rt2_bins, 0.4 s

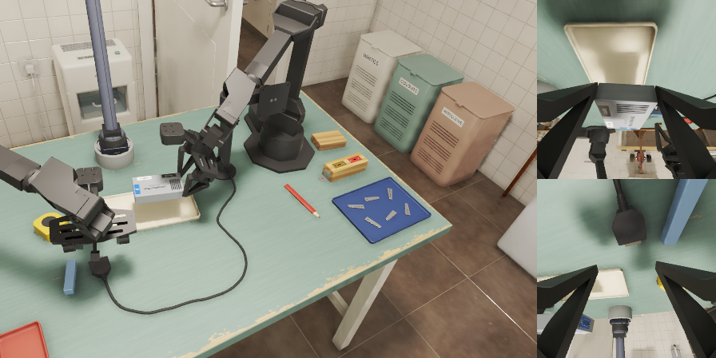R 340 -66 68, -40 2 -92, -6 -100 0, 66. L 235 132 96, -1 -46 -89, 100 -4 1, 64. Camera 950 -35 799, -65 36 -67, 36 92 14

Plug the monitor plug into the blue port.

0 139 122 110 123 130 168 2 129 128 129 129 131 128 29
